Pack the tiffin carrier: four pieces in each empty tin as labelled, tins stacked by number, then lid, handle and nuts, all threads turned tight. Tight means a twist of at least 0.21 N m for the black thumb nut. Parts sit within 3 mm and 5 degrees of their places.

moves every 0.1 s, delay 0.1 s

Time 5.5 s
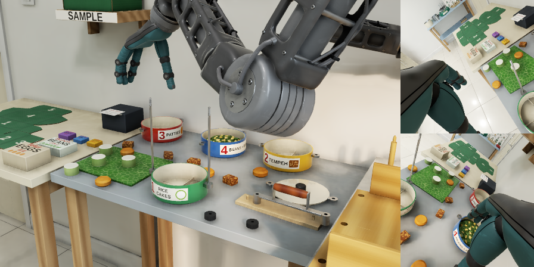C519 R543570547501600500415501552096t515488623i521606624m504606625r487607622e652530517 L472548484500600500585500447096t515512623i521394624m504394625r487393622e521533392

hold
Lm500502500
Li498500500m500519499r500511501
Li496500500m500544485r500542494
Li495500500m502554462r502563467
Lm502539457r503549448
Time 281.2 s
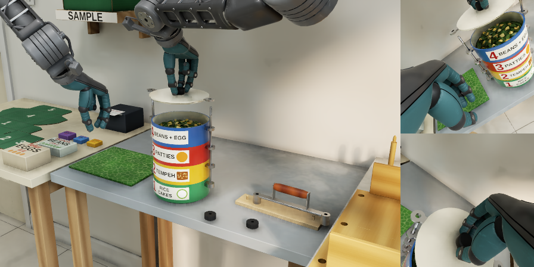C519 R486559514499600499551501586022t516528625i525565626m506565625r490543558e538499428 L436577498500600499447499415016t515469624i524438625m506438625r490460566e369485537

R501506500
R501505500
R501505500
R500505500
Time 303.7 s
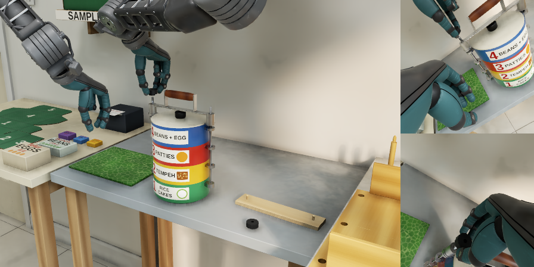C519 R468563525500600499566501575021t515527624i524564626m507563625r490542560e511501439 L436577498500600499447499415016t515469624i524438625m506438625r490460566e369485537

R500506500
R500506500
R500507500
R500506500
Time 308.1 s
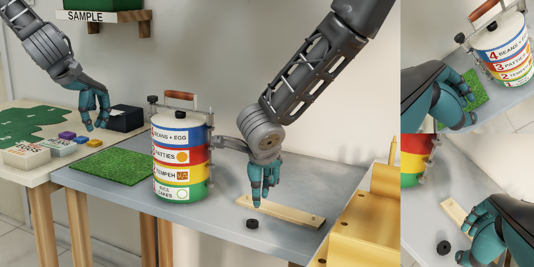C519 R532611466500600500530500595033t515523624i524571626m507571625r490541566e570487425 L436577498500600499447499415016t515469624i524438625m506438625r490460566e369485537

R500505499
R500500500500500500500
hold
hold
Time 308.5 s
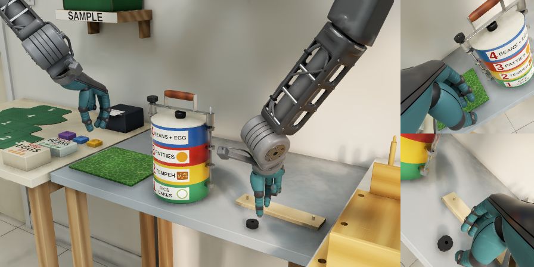C519 R533615466500600499529501596033t515523624i524571626m507571625r490541566e569489427 L436577498500600499447499415016t515469624i524438625m506438625r490460566e369485537

R494505502t500497500i500503500m500503500
R488512503
R487518504
R492521503
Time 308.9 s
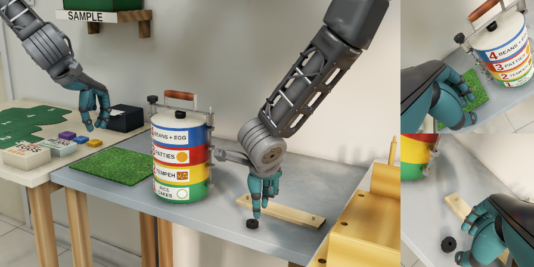C519 R531617467500600499529501596037t515521624i524573626m507573625r490541566e566491428 L436577498500600499447499415016t515469624i524438625m506438625r490460566e369485537

R497520501
R499516501
R500509500
hold
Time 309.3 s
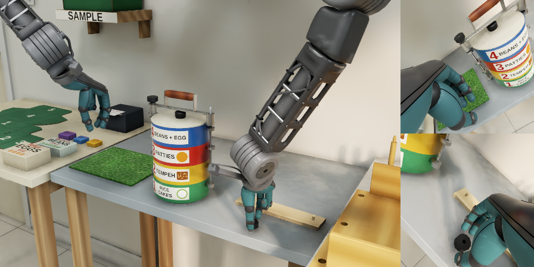C519 R529626468500600500529500596039t515520624i524574626m507574625r490541566e560497432 L436577498500600499447499415016t515469624i524438625m506438625r490460566e369485537

hold
hold
Rt500506500i500494500m500495500
hold
Ri500494500m500495500
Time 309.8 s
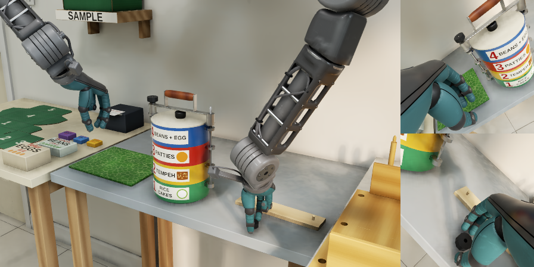C519 R529626468500600499529501596036t515521624i524572626m507573625r490541566e560497432 L436577498500600499447499415016t515469624i524438625m506438625r490460566e369485537

Rt500504500i500494500m500495500
Rt500504500i500494500m500495500
Rt500504500i499494500m500495500
Rt500499500i499499500m500495500
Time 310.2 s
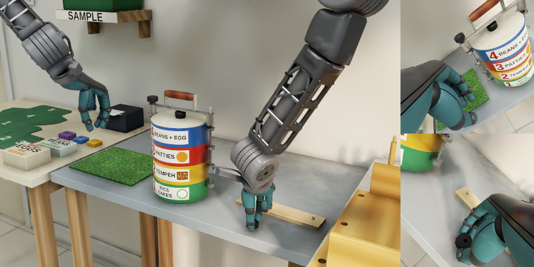C519 R529626468500600499529501596024t515527625i524565626m507566625r490541566e560497432 L436577498500600499447499415016t515469624i524438625m506438625r490460566e369485537

Rt500502499i499497499m500499499
Rt501508498i499495498m499499499r500500499
Ri500496499r500500497
R500493500
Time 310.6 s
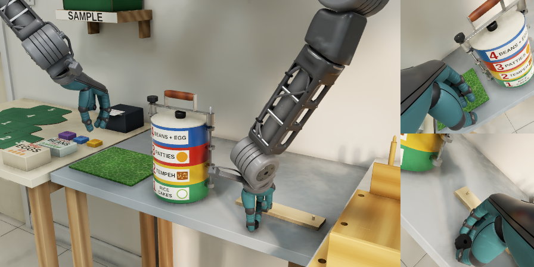C519 R529626468500600499529501596023t515526624i524563626m507564625r490541566e560497432 L436577498500600499447499415016t515469624i524438625m506438625r490460566e369485537

R500481500t501506499r500500497
R499466501t500506499i499495499r500500497
R498454504e525473483
R495446510500504500500e524472484
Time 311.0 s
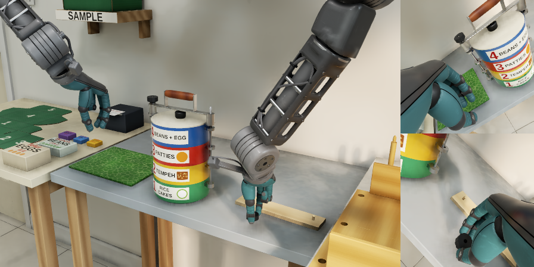C519 R528619468500600499529501596022t515527624i524564626m506564625r490541562e564492428 L436577498500600499447499415016t515469624i524438625m506438625r490460566e369485537

R492444514500510500500t501507499r500501499
R488444518500515500500r500501499
R486446521501518500500m500498499
R484448524501520500500
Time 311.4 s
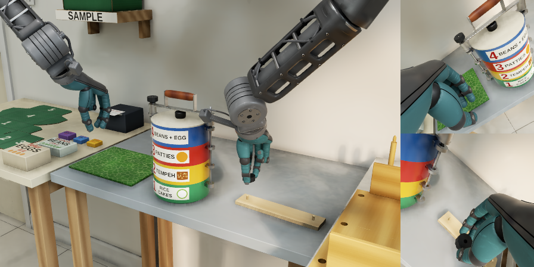C519 R525596473500600499540501592022t514527625i524564626m506564625r490541560e571482422 L436577498500600499447499415016t515469624i524438625m506438625r490460566e369485537

R482450527500521500500
R479452530500521500500
R477455533500521499500e467514496
R475460534500517499500
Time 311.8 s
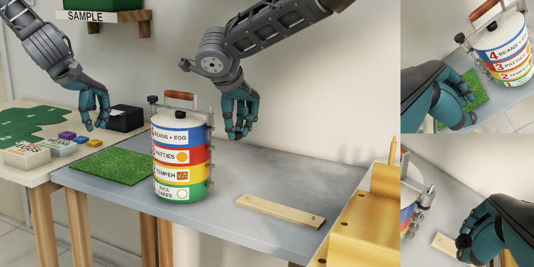C519 R518575484499600499565501576022t514527625i524564626m506564625r490542560e565481417 L436577498500600499447499415016t515469624i524438625m506438625r490460566e369485537

R474466536500512500500
R476476531501506500500
R481488525
R489497516
